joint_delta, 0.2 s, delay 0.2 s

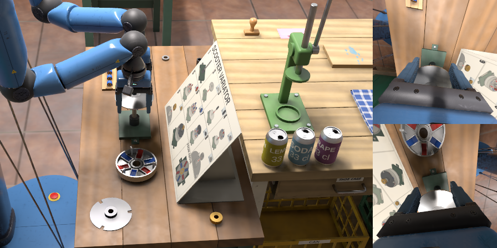R joints -15 -2 110 0 -108 -72, 405 -126 127, 0 0 -100, -100 5 0, 75. L joints -34 8 98 0 -106 -59, 411 -7 128, 0 1 -100, 100 -4 0, 75. Torso joints 830. Base. Camera 357 -1367 1169, 12 74 -66, 99 -12 6

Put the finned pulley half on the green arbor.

R499493447511566504499 L497495447510565500499 B500500500
